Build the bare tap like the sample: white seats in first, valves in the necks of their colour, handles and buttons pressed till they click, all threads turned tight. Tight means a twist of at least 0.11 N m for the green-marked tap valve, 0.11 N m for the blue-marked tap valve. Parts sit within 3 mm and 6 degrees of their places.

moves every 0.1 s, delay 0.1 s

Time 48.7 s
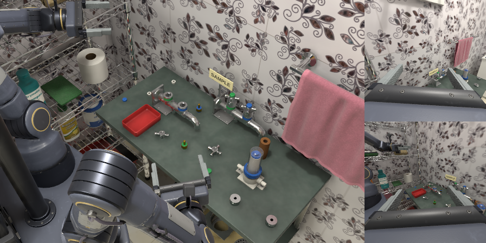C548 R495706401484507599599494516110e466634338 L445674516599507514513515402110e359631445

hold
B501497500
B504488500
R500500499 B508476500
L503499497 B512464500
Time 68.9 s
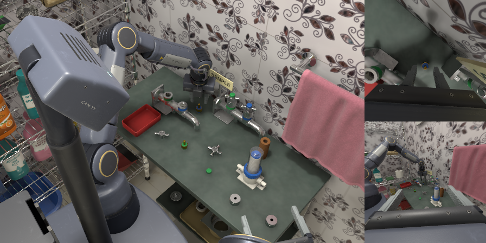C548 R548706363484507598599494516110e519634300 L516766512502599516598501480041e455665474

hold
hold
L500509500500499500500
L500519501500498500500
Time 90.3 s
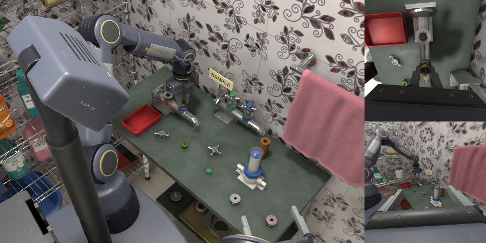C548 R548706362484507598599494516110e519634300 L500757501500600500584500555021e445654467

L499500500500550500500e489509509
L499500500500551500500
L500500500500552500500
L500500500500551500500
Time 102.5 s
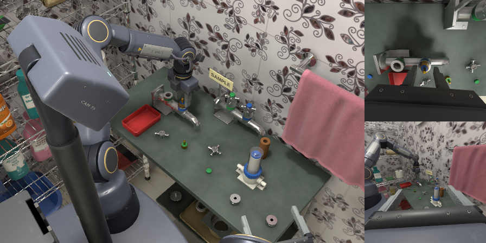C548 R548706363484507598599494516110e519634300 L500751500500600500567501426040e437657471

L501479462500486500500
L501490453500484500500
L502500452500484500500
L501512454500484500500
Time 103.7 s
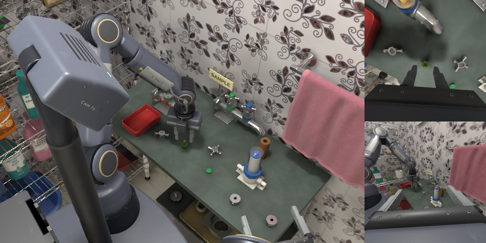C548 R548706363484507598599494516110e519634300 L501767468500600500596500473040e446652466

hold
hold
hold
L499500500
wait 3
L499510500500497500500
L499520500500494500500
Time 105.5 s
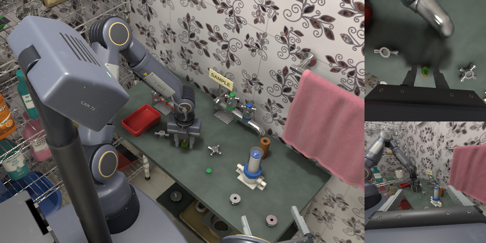C548 R548706362484507598599494516110e519634300 L501776468500600500598500480040e451657470

L499500500
hold
hold
L499490500500499500500
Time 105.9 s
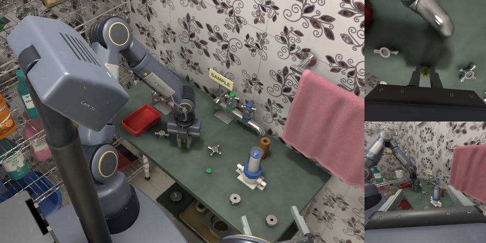C548 R548706362484507598599494516110e519634300 L501776468500600500598500480021e451657470

L499475500500497500500
L498460503501495500500
L496451510500492500500
L493450520500490500500
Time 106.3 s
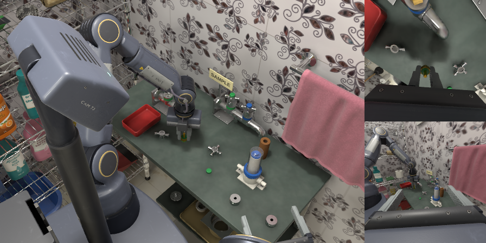C548 R548706362484507598598494516110e519634300 L501764469500600500599500486021e446652465

L490456530500489500500
L487465540500489500500
L485475546500490500500
L483483550500490500500e490506506
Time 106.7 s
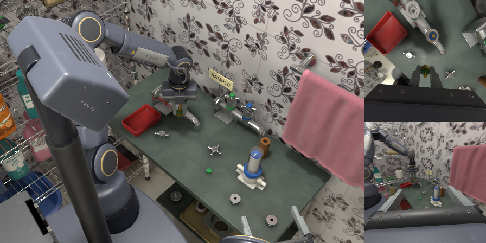C548 R548706362484507598599494516110e519634300 L497747484500600500600500502021e437645458

L482488553500489500500
L482496551500489500500
L482505550500490500500
L487515538501491500500
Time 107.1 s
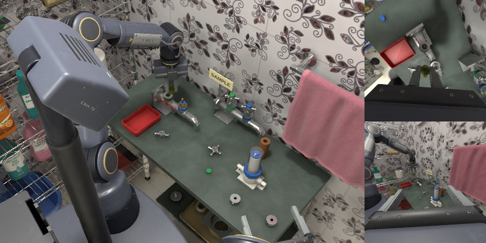C548 R548706363484507598599494516110e519634300 L490743507500600499598500518021e434649463

L493523520501493500500
L498519506501496500500
L499509501
L499501499
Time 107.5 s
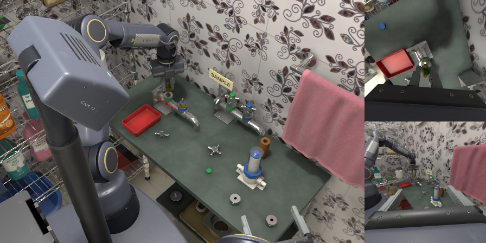C548 R548706363484507598599494516110e519634300 L487751515500600500596500527021e436655469

hold
hold
L500504499
L500509499
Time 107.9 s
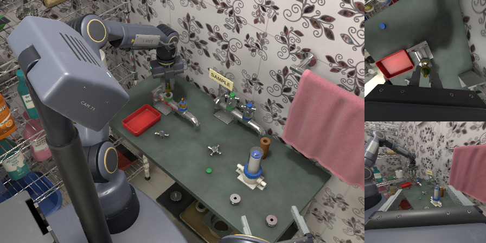C548 R548706363484507598599494516110e519634300 L487752515500600500596500526021e436655469

L500511499500499500500
L499511499
L499506499
L500501499
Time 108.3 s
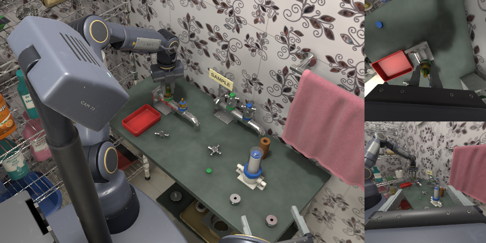C548 R548706363484507598599494516110e519634300 L487756515499600500596501527021e436657471

L500501499
hold
L500501499500504500500
L500501499500524500500
L500501499500544500500
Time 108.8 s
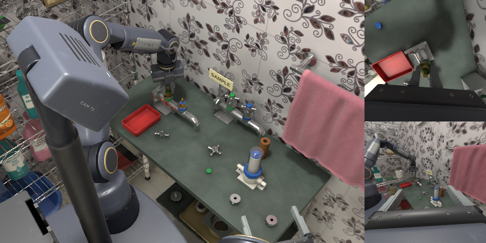C548 R548706363484507598599494516110e519634300 L487756515499600500599501512021e436658471

L500501499500553499500
L499501499500556500500
L499501499500556500500
L499501499500556500500
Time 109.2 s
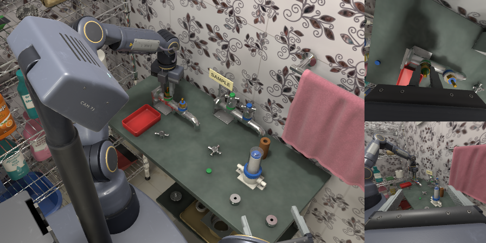C548 R548706363484507598599494516110e519634300 L487756515499600500584501446021e433660473

L499501499500556500500
L499501499500556500500
L499500500500556500500
L499500500500557500500
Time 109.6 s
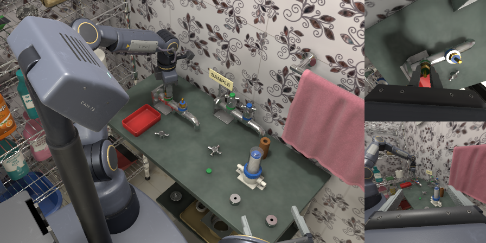C548 R548706363484507598599494516110e519634300 L487756515500600500505500400021e428664475

L499500500500556500500
L499500500500557500500
L499500500500556500500
L499500501500556500500
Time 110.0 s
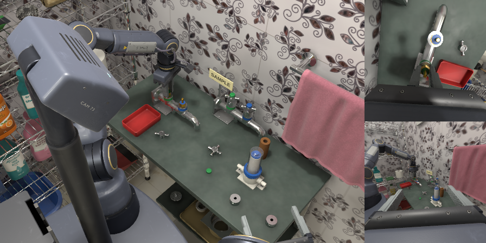C548 R548706363484507598599494516110e519634300 L487756515500600500437500422021e425667477

L499500501500556500500
L499500501500557500500
L499500501501555499500
L499500501501553499500
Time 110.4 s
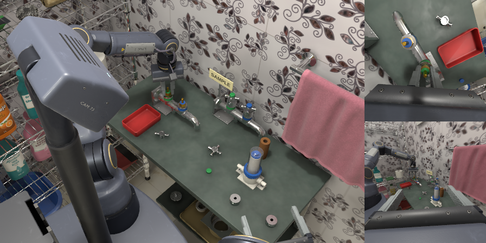C548 R548706362484507598599494516110e519634300 L487756515500600500400500493021e422672479

L500500501500534500500
hold
L500500501
hold
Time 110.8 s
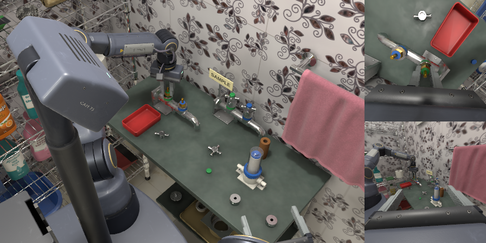C548 R548706362484507598599494516110e519634300 L487756515500600499405500533021e421675480

L500500501501501500511
hold
hold
hold
hold
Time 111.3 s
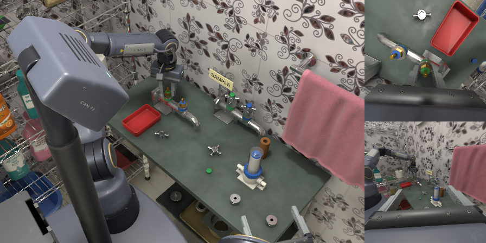C548 R548706363484507598599494516110e519634300 L487757515500600500406500533032e421675480

hold
L499499499500496500500
L499499499500477500500
L499499499500458500500
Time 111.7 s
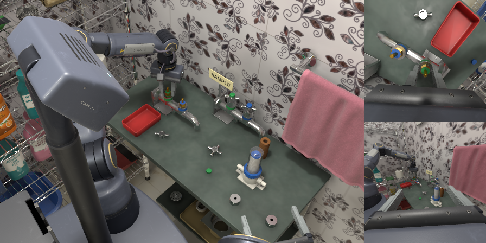C548 R548706363484507598599494516110e519634300 L487757515500600500402500520032e421674480

L500499499500448500500
L500499499500446500500
L500499499501447500500
L499499500501446500500
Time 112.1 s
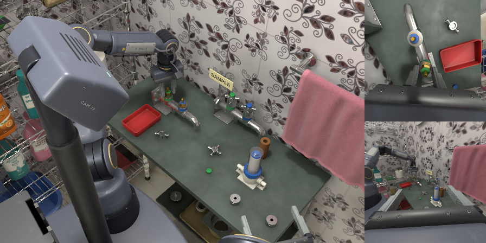C548 R548706363484507598599494516110e519634300 L487757515500600500412500453032e423671479

L499499499500446499500
L500498499500446499500
L500499499500446500500
L499499500500446500500e507494498
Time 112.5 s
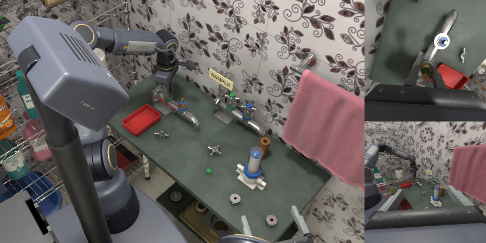C548 R548706363484507598599494516110e519634300 L487757515500600500482500402032e427665476

L499499500500446500500
L500499499500446500500
L500499499500446500500
L499499499500447500500
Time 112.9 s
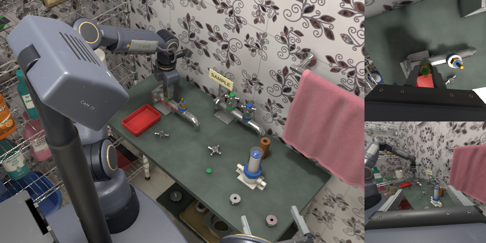C548 R548706363484507598599494516110e519634300 L487757515500600500551500414032e430663475

L499499499500446500500
L500499499500447500500
L500499499500446500500
L499499499500448500500
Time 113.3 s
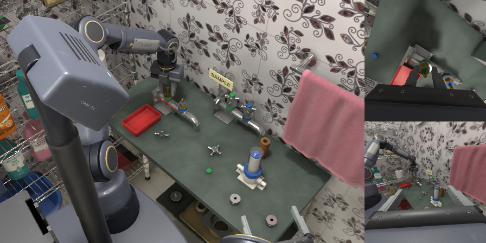C548 R548706363484507598599494516110e519634300 L487757515500600500597500477032e433659473

L499499499500447500500
L500500499500447500500
L500500499500446500500
L499499500500447500500
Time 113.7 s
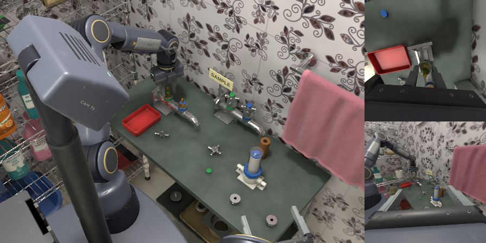C548 R548706363484507598599494516110e519634300 L487757515500600500584500554032e437657470

L499498500500446500500
L499499499500446500500e503499499
L500499499500446500500
L499500499499450500500
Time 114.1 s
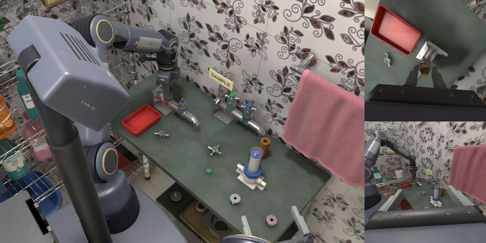C548 R548706363484507598599494516110e519634300 L487757515500600500519500598032e440655469

L500499499500469500500
hold
hold
hold
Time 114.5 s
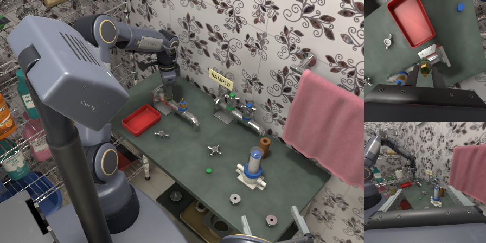C548 R548706363484507598599494516110e519634300 L487757515500600500481500598032e442654468

L499499500500500500486
hold
hold
hold
L499500500
